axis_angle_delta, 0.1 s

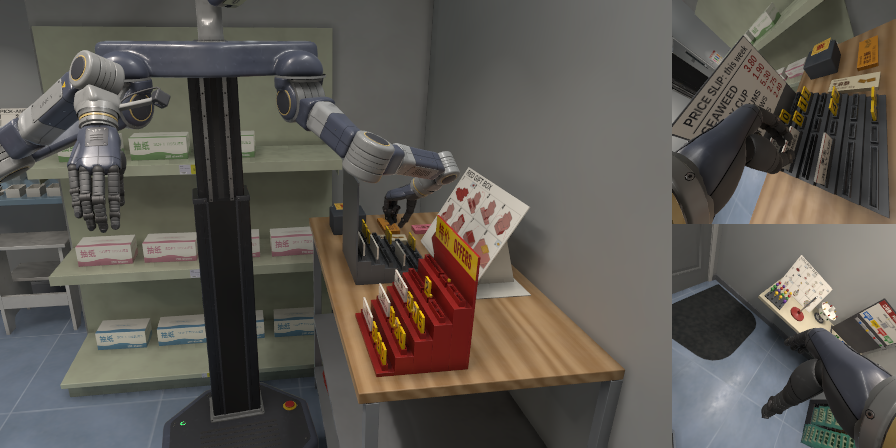R 532 -192 415, 0 0 -100, 100 0 0, 96, tips 15 -12 123, 21 106 124, 4 106 125, -13 107 122, -28 104 102. L 86 488 175, -12 -11 -99, 83 53 -16, 12, tips 15 -33 124, 24 -61 125, 6 -60 125, -9 -40 66, -21 -39 60. Base. Camera 1415 -47 700, -91 24 -35, 25 97 1

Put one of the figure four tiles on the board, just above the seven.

right position: 0.0 0.0 0.0
left position: -4.0 1.0 -1.1; rotation: 0.01 0.04 1.00 13.4; gripper: 1.2; thumb: 0.0 0.0 0.0; index: 0.0 0.1 0.0; middle: 0.0 0.1 0.0; ring: 0.0 0.0 0.0; little: 0.0 0.0 0.0
base: 0.0 0.0 0.0
